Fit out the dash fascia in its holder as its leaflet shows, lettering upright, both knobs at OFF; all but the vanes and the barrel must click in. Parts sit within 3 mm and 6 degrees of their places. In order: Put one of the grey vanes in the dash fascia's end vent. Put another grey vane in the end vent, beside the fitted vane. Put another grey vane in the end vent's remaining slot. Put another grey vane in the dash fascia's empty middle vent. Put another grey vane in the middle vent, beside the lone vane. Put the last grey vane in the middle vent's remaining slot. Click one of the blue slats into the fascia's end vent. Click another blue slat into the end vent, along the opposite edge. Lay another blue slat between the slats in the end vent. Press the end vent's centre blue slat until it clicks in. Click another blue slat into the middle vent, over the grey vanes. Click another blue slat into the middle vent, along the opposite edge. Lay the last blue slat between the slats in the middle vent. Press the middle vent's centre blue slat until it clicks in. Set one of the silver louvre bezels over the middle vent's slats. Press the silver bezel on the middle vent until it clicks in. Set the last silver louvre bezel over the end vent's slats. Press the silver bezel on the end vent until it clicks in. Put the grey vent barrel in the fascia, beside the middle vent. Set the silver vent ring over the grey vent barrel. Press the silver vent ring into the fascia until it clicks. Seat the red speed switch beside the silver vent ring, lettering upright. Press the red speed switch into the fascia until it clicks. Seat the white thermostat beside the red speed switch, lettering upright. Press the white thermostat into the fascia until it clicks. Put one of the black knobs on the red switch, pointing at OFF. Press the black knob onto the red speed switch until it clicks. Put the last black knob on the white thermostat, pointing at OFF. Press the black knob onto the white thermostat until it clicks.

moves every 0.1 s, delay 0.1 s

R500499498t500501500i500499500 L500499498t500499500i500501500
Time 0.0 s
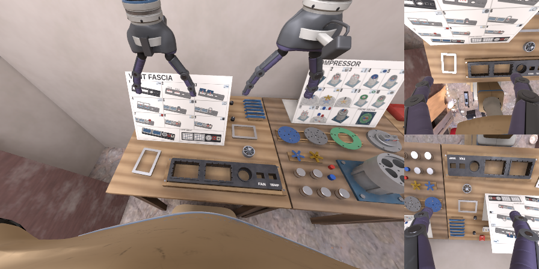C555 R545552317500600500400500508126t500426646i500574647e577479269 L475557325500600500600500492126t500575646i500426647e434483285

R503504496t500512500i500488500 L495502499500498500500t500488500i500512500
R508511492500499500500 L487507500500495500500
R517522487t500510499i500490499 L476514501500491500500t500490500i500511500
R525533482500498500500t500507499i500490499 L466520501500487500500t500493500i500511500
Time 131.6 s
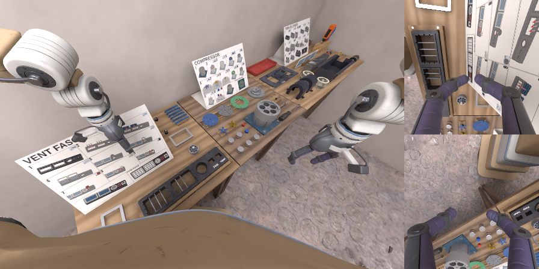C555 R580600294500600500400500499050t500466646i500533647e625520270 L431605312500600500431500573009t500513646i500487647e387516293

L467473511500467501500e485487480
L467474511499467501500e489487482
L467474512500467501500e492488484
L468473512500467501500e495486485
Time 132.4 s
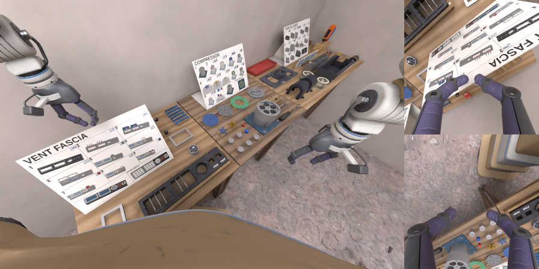C555 R580600294500600500400500499050t500466646i500533647e625520270 L404584322501600500401501486009t500513646i500487647e377505277

L456505512500472501500
L453523511500478501500
L453535509500483501500
L453541508501485501500
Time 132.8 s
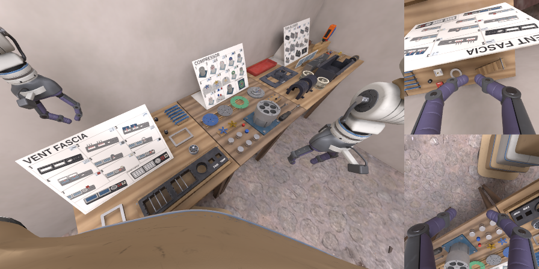C555 R580600294500600500400500499050t500466646i500533647e625520270 L386588328501600499413500451009t500513646i500487647e376507276

L454540508501486502500
L454541508501486502500e497531512
L455541508501487501500e501535517
L457543504501488501500e502537515
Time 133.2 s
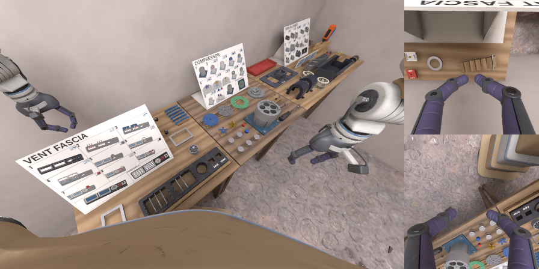C555 R580600294500600500400500499050t500466646i500533647e626520270 L367605331501600499425500433009t500513646i500487647e373518280

L460546499501490501500e503540514
L467550490501494501500e500540507
L474552482e496538498
L480551478502500502500e492533489
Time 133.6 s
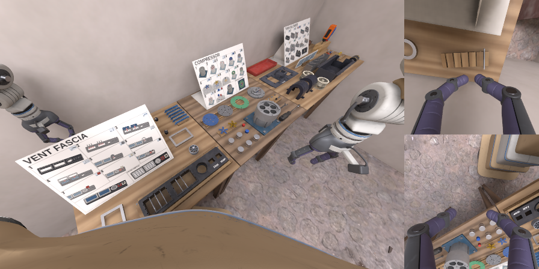C555 R580600294500600500400500499050t500466646i500533647e626520270 L352625330501600499434500424009t500513646i500487647e374534285

L484550478503500503500e491529486
L491543485504500505500e493521488
L498538491505501505500
L502528497504501504500
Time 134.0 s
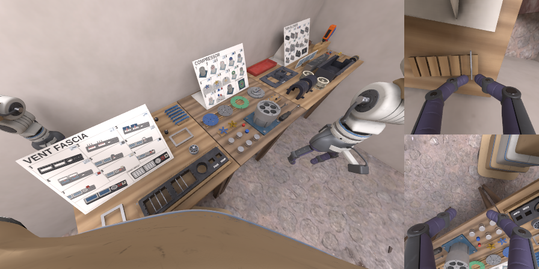C555 R580600294500600500400500499050t500466646i500533647e626520270 L346645323496600502435499424009t500513646i500487647e371545280

L501517499
L501508500
L501502499
hold
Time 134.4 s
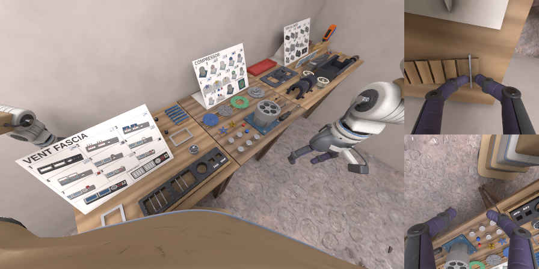C555 R580600294500600500400500499050t500466646i500533647e626520270 L345652323494600505434499425009t500513646i500487647e371550279

hold
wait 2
L502498499
L503497499
L503497499
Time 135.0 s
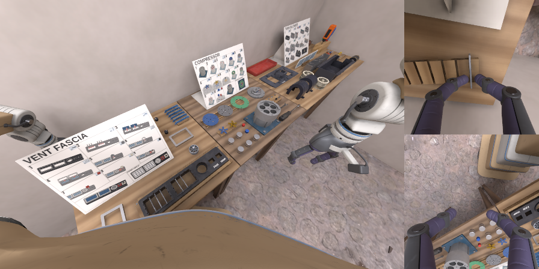C555 R580600294500600500400500499050t500466646i500533647e626520270 L345652323494600505434500425009t500513646i500487647e371550279

hold
hold
L502504499
L503509499
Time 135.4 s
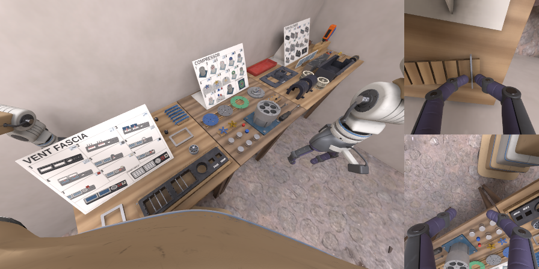C555 R580600294500600500400500499050t500466646i500533647e626520270 L346652323494600505434500425009t500513646i500487647e371549279

L502509499
L501507498
L501503499
hold
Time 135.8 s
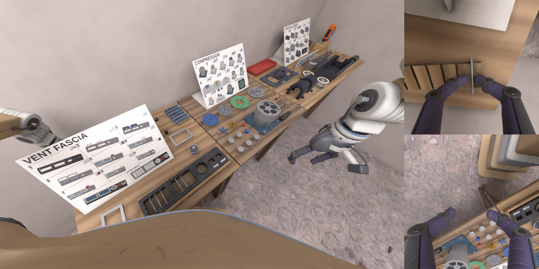C555 R580600294500600500400500499050t500466646i500533647e626520270 L346656323494600505434500425009t500513646i500487646e373552280

Lt500501500
hold
Lt500496500i500504500
hold
Li500504500
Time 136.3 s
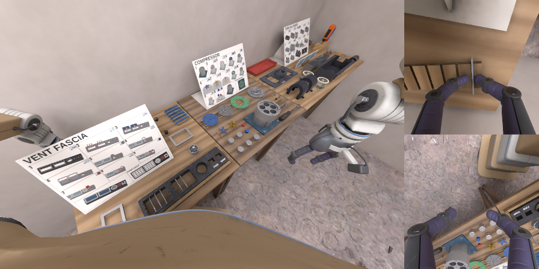C555 R580600294500600500400500499050t500466646i500533647e625520271 L346656324494600505434500425006t500512646i500489646e373553281

Lt500496500i500504500
L501500498501500500500t500496500i500504500
Lt500499499i500503499
Lt500493496i500512494
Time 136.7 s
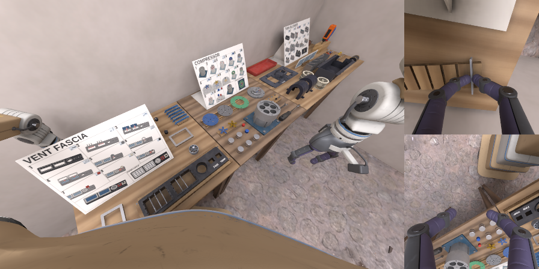C555 R580600294500600500400500499050t500466646i500533647e625520271 L346656324494600506434500425000t500508646i500491647e372552280

Lt500487493i500520489
L501498499t500485493i500521488
L501490499t500486493
L501479500499500499500
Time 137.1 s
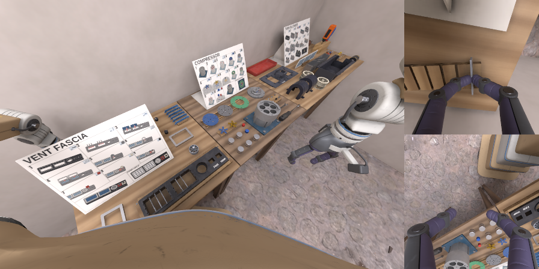C555 R580600294500600500400500499050t500466646i500533647e626520270 L346656323494600506434500425000t500507645i500493645e372552280

L502463500497499497500
L505451503496498495500
L511446508496495496500
L516443514497493497500
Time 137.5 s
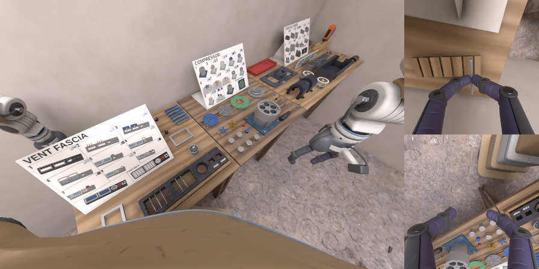C555 R580600294500600500400500499050t500466646i500533647e626520270 L347641325498600502436501423000t500507645i500493645e371545279

L520443517498491499500
L522444518499490500500e511472514
L523443519499489500500e515470517
L524444518500491500500e519470518
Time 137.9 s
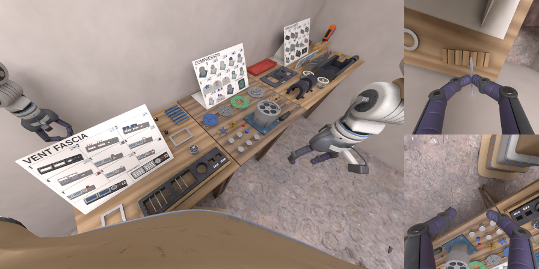C555 R580600294500600500400500499050t500466646i500533647e626520270 L355618332500600501446500416000t500507645i500493645e373535283

L529446513499496500500e516470511
L536449506499504500500e512466503
L543458495499514500500e505466493
L549464487499522500500e501468486
